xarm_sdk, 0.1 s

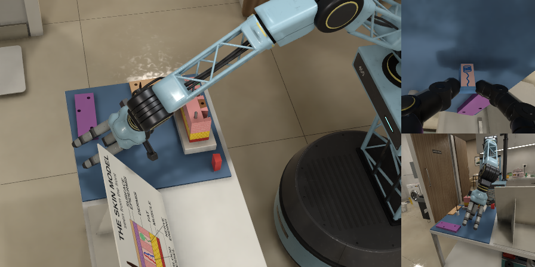R 906 52 885, 19 -42 -89, 93 36 3, 18, tips 0 -23 176, 30 117 163, 0 19 178, -30 118 163. Camera 1026 1064 2237, -19 -58 -79, -97 22 7
arm.set_servo_cartesian([906.2, 52.0, 885.0, 177.8, 27.3, 109.9])
arm.set_gripper_position(103)
arm.move_thumb(0.0, -22.5, 175.5)
arm.move_index(30.3, 117.4, 163.1)
arm.move_middle(0.0, 19.2, 177.7)
arm.move_ring(-30.3, 117.7, 163.0)

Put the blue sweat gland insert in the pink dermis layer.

arm.set_servo_cartesian([880.2, 51.5, 918.6, 178.6, 25.4, 118.3])
arm.set_gripper_position(19)
arm.move_thumb(0.0, -13.0, 172.6)
arm.move_index(30.3, 109.4, 169.1)
arm.move_middle(0.0, 6.2, 173.2)
arm.move_ring(-30.3, 109.7, 169.0)
